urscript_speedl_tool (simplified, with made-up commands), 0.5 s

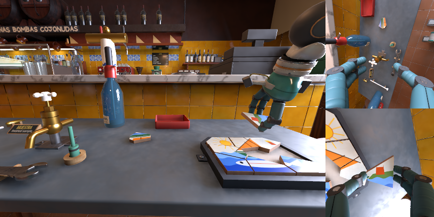R 304 104 327, 6 91 42, 36 -41 84, 56, tips 0 -36 145, 12 37 146, -12 37 147. L -238 -149 195, -1 90 44, 7 44 -90, 61, tips 0 40 146, 12 -38 146, -12 -38 147. Base. Camera 185, 0 21 98, 100 0 0

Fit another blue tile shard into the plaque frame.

right: speedl(in_tool([-0.001, 0.000, -0.001, 0.00, 0.00, 0.00]), a=5)
right: rq_move(171)
right: set_thumb([0.000, 0.000, 0.000])
right: set_index([0.000, 0.000, 0.000])
right: set_middle([0.000, 0.000, 0.000])
left: speedl(in_tool([0.000, 0.000, 0.000, 0.00, 0.00, 0.00]), a=5)
left: rq_move(131)
left: set_thumb([0.000, 0.000, 0.000])
left: set_index([0.000, 0.000, 0.000])
left: set_middle([0.000, 0.000, 0.000])
set_base([-0.008, 0.033, -0.004])
